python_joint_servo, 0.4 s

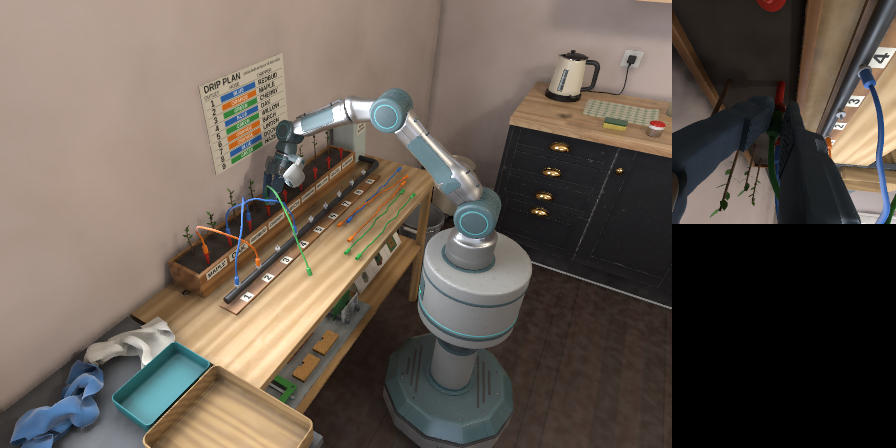R joints 11 41 76 32 59 -84, 724 -14 143, 21 42 -88, -85 53 5, 12. Torso joints 92. Base. Camera 170 1177 1001, 21 -78 -60, -97 -25 -1
arm.servo_j([0.184, 0.719, 1.323, 0.562, 1.025, -1.466])
arm.gripper.move(0.012)
torso.move(0.092)
base.move(0.000, 0.000, 0.000)

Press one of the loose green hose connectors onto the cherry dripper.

arm.servo_j([0.183, 0.735, 1.329, 0.565, 1.008, -1.475])
arm.gripper.move(0.000)
